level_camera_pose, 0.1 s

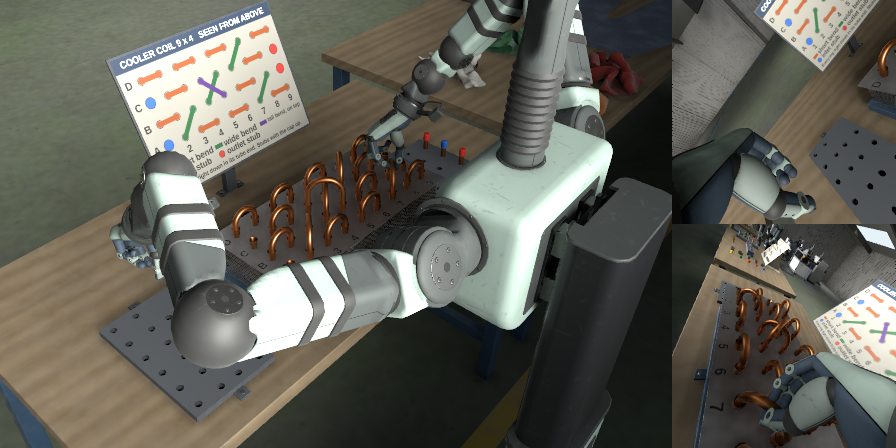R 100 794 1177, 6 97 -23, -100 5 -8, 7, tips 12 14 105, 18 34 98, 4 34 94, -8 28 56. L -301 724 799, 0 100 -1, 75 -1 -67, 18, tips 13 -4 104, 16 -35 98, 4 -35 94, -8 -27 57. Base. Camera 1838, 0 63 78, 100 0 0
R525698544506597477400505492007t500500500i500500500m500500500r500500500 L425681450500600499575499433018t500500500i500500500m500500500r500500500 B500500500

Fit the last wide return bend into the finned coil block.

R525698544509597477401507492000t500507499i499499499m500498498r500500501 L425681450500600499574499433018
